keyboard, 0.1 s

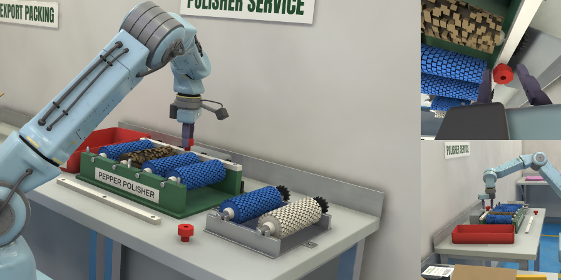R -39 304 1304, 0 100 0, 18 0 98, 41. Camera 404, 2 22 98, 100 -7 0

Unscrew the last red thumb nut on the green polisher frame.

> a3 r1 w1 e11
